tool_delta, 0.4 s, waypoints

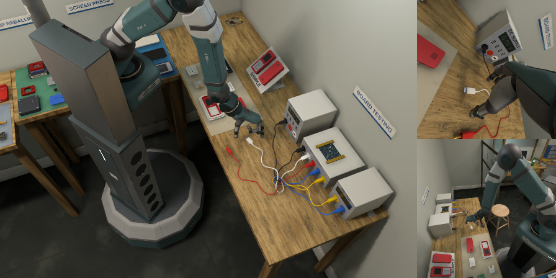R 131 1055 737, 1 97 -24, 100 -1 -1, 55, tips 15 -1 125, 15 95 126, 7 43 74. Base. Camera 1908, -2 83 56, 100 2 0

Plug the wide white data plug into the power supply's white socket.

R503505514488474473476t501517482i501482482m500500500 B500500500
